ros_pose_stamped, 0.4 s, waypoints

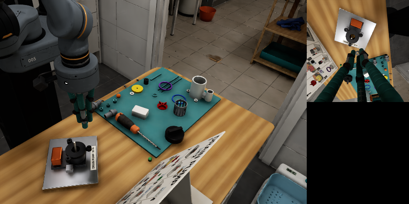R 426 -30 142, 0 1 -100, -91 -41 0, 16. Base. Camera 883 -309 672, -47 60 -65, 74 67 8
pose: {position: {x: 0.4259, y: -0.0302, z: 0.1419}, orientation: {x: -0.841, y: 0.541, z: 0.005, w: 0.005}}
gripper: {position: 0.0162}
base: {forward: 0.0000, left: 0.0000, turn_left: 0.000}

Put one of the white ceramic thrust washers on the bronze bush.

pose: {position: {x: 0.4366, y: -0.0766, z: 0.1255}, orientation: {x: -0.866, y: 0.500, z: 0.001, w: 0.002}}
gripper: {position: 0.0123}
base: {forward: 0.0000, left: -0.0002, turn_left: 0.000}
